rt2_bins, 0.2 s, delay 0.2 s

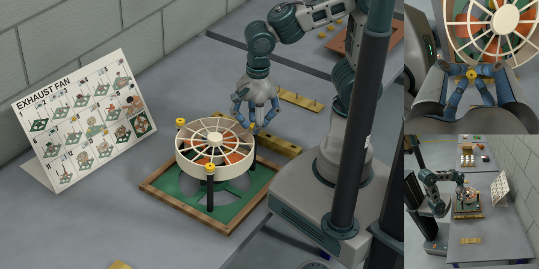R 309 75 976, 0 0 -100, 82 -58 0, 29, tips 0 -25 157, 23 0 157, 0 23 156, -23 0 157. Base. Camera -609 1089 2024, 58 -52 -63, -67 -74 0

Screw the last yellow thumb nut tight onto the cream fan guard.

0 128 128 132 128 128 128 201 128 128 128 128 128 128 128 128 128 128 128 128 128 128 128
